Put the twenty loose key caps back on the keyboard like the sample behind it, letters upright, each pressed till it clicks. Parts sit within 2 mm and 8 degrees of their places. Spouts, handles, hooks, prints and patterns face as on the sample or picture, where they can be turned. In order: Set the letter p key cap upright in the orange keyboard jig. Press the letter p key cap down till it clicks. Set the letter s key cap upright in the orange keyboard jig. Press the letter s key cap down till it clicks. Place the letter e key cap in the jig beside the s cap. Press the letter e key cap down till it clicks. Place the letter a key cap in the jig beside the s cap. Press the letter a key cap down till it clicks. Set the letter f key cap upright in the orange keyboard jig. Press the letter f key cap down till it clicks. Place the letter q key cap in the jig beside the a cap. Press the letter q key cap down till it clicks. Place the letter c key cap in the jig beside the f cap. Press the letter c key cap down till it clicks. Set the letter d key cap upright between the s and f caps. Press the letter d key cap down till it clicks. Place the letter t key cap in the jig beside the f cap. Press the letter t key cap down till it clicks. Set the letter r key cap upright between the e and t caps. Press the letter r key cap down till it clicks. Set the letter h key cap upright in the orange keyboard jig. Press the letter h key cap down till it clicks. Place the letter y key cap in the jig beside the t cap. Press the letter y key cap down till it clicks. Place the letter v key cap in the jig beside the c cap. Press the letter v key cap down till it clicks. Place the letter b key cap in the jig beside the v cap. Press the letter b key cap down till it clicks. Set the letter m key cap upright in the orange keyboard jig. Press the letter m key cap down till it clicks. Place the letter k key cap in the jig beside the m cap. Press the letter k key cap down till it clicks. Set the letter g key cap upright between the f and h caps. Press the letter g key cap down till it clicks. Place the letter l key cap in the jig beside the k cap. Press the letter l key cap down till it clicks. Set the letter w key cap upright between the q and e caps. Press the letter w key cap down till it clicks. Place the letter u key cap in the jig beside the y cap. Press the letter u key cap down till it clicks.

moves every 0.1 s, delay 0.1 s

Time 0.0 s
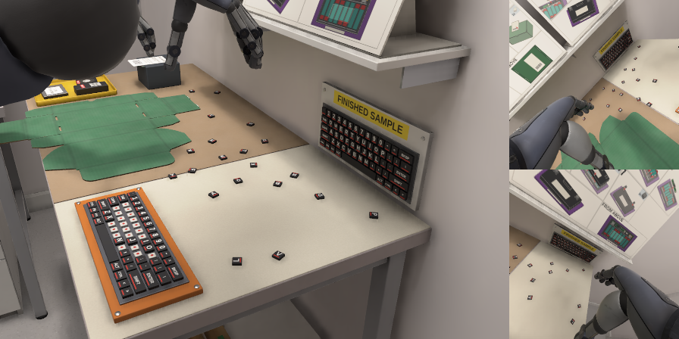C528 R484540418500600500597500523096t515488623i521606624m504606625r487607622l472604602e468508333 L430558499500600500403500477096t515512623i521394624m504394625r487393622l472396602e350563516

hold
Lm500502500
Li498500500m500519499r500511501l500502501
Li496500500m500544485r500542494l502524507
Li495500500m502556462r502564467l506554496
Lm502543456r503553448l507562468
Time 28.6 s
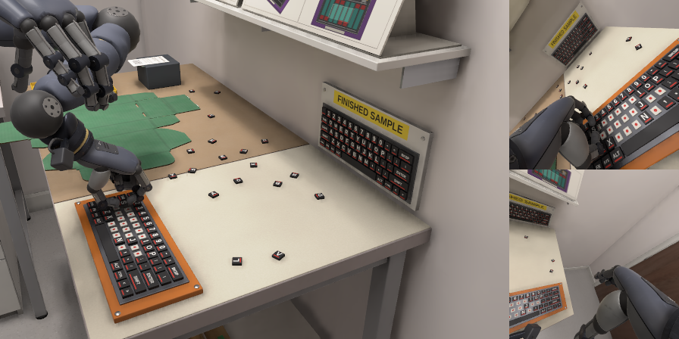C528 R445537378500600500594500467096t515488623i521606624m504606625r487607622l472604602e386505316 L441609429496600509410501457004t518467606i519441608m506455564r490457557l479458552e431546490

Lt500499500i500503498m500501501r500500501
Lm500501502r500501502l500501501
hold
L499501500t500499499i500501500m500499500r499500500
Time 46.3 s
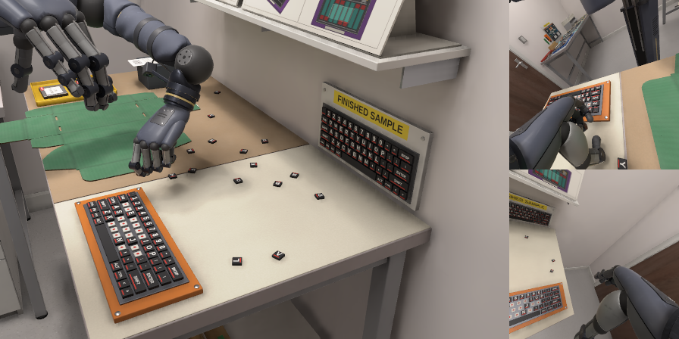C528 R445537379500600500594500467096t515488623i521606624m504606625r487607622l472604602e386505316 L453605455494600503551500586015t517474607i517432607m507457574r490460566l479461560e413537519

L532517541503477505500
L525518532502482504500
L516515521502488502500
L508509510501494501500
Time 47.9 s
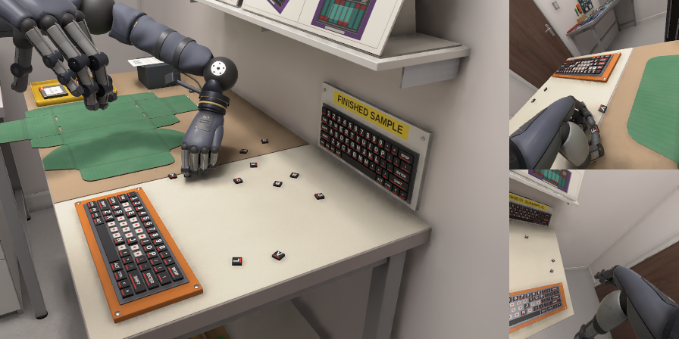C528 R445537379500600500594500467096t515488623i521606624m504606625r487607622l472604602e386505316 L466617472487599503521500598004t518468607i518442608m507457574r490460566l479461560e413541519

L499490499t500497498i501503498m500500497r500500497l500500497
L496481491500497500500
L492475481500493500500i500504499m500500497r500500497
L486476467500488500500i500505498m500500497r500500497l501499498
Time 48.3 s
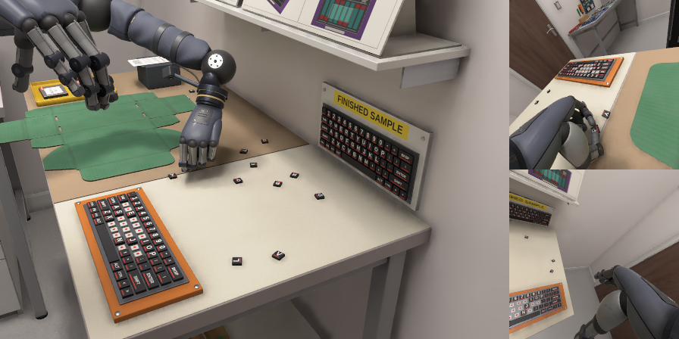C528 R445537379500600500594500467096t515488623i521606624m504606625r487607622l472604602e386505316 L465611470487599503518500598004t518468606i519441608m507457572r490460563l479461557e412540520

L480483456500484500500m500500497l501499498
L477491449500481500500m500500497r500500497l500499498
L476497446500480500500e498493503
L476501445499480500500m500500497r500499498l500500498
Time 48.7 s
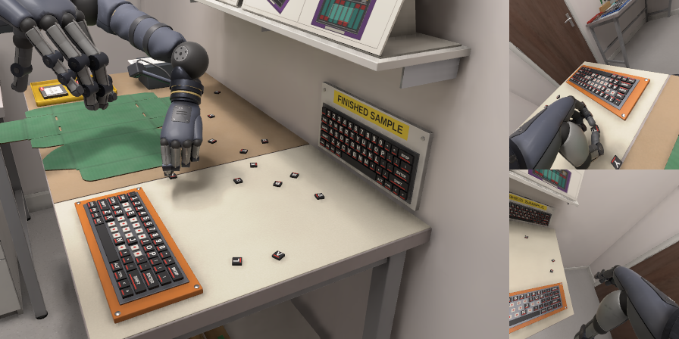C528 R445537379500600500594500467096t515488623i521606624m504606625r487607622l472604602e386505316 L457605451487599500494499600004t518468607i518441608m507456568r490460560l479460555e408537524

L476503446499480500500
L477507448500480500500
L478510452500481500500m500499498r499499499l500499499
L483509462499485500500
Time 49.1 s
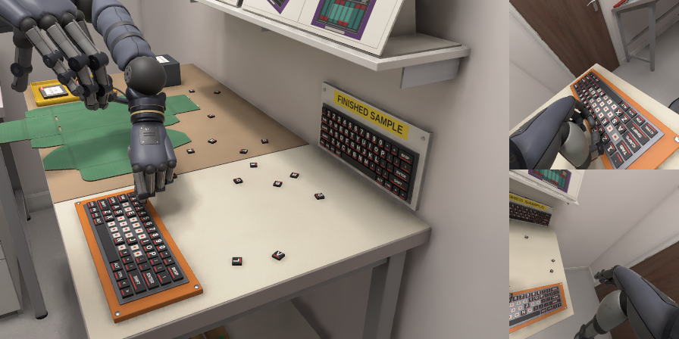C528 R445537379500600500594500467096t515488623i521606624m504606625r487607622l472604602e386505316 L448607428488599497466499594004t518468607i518441608m507456566r490459559l479460553e411535521

L488508473499490500500
L494505486499494500500
hold
hold
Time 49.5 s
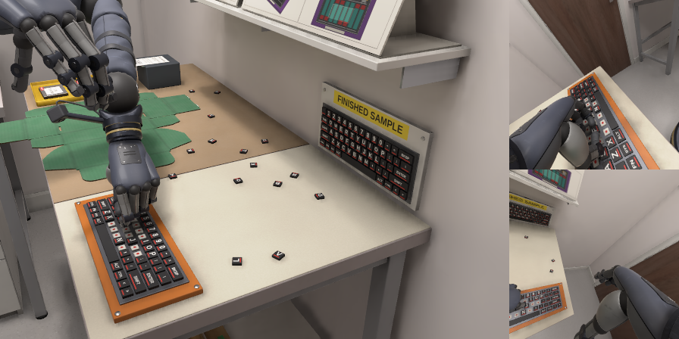C528 R445537379500600500594500467096t515488623i521606624m504606625r487607622l472604602e386505316 L443610418488599494455500589004t518468607i518441608m507455564r490458558l478459552e417536515

L500500501
Lt500498499i501504498r500499499
L501503500500501500500t500499499i500502499
L501505501500501501500t500501500i500499500r500501500
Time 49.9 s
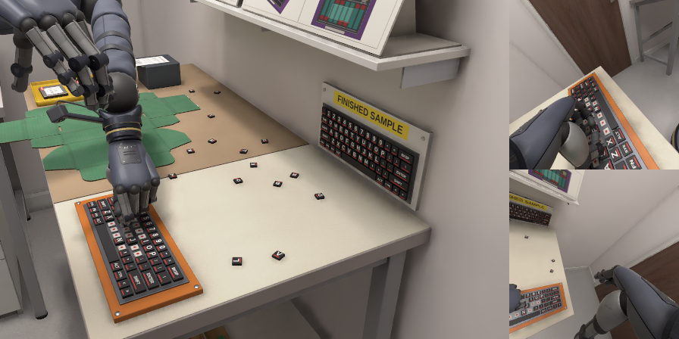C528 R445537379500600500594500467096t515488623i521606624m504606625r487607622l472604602e386505316 L443610418488599494455500589004t518468607i518441608m507455564r490458558l478459552e417536515

L500506501t500502500i500498500r500501501
L500504500t500504500i500496500
Lt500507500i499492500m500500502r500500502l500501501
Lt500505501i499492500m500501505r500501504l501502503
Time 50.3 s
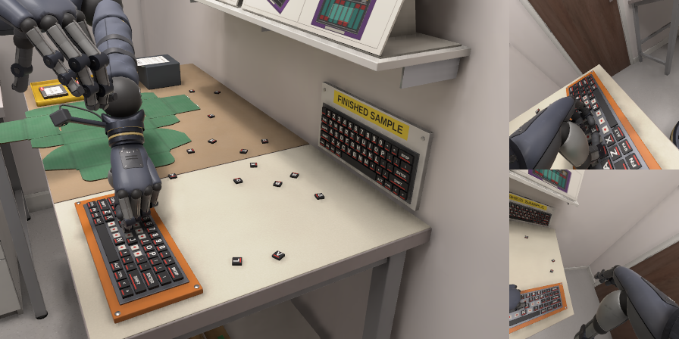C528 R445537379500600500594500467096t515488623i521606624m504606625r487607622l472604602e386505316 L444612418487599494455500589008t518470607i518439608m507455564r490459558l478459552e417537515

L500497500t499503500m500501507r500501504
L500494499500500499500m499501507r500501504l501502503
L502494494502500492500i500500499r500500504l500501503
L504496489503500484500m500500503r500500502l500500502
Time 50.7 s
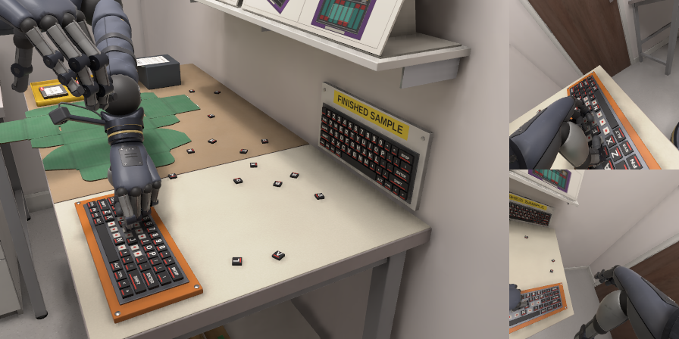C528 R445537379500600500594500467096t515488623i521606624m504606625r487607622l472604602e386505316 L444611418488599494455500589015t517475607i517432608m507457571r490460562l479461556e417537515

L504498488502500483500r500500502l500500502
L503501491501500487500
L502505495501500493500l500500502e504504494
L501508498r500500501
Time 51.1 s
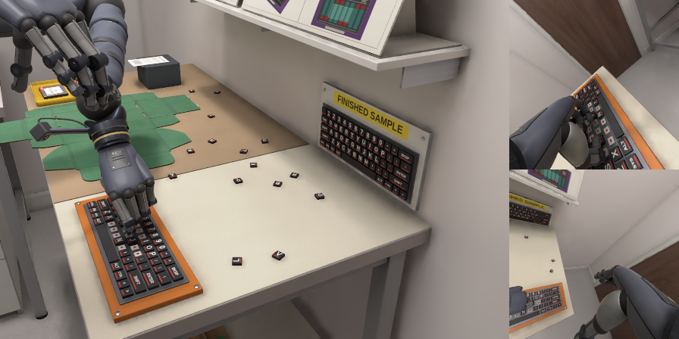C528 R445537379500600500594500467096t515488623i521606624m504606625r487607622l472604602e386505316 L446610414509600497456506589015t517475607i517432607m507457574r490460565l479462558e419539513

L501509500
L500512501
L500511501
hold
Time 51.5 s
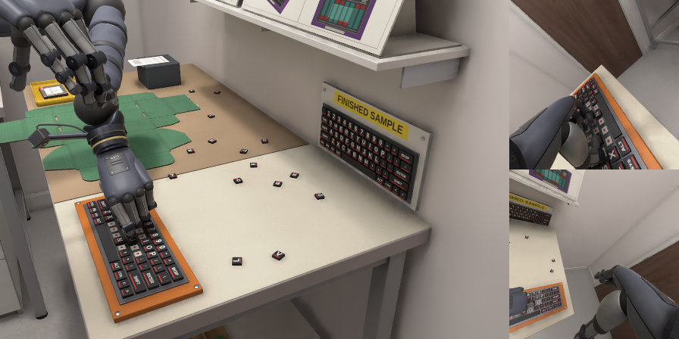C528 R444537379500600500594500467096t515488623i521606624m504606625r487607622l472604602e386505316 L446612414511599498456507590014t516473604i517432607m507457574r490460566l478461560e420540512

Lt501502503
Lt502502504
hold
L501505500t502502505
L501500500t502503504
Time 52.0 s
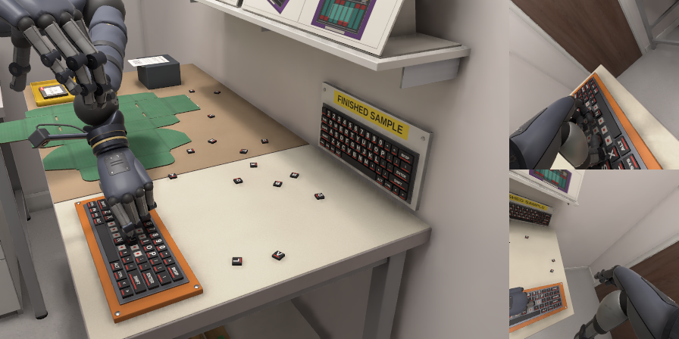C528 R444537379500600500594500467096t515488623i521606624m504606625r487607622l472604602e386505316 L446612414511599498456507590013t516473604i517432607m507457574r490460566l478461560e420540512

L501494500t502503504
L502488501t502503503
L507485507502500502500t500501501
L514487515505500505500t499499498
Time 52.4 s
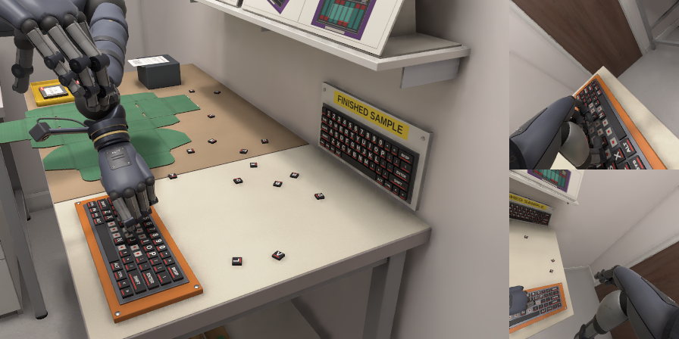C528 R445537378500600500594500467096t515488623i521606624m504606625r487607622l472604602e386505315 L447610413510599498456506590016t518476608i517432607m507457574r490460566l478461560e419538512

L527491528504501506500
L538495538500501506500
L545497546497501506500
L547499549497501506500
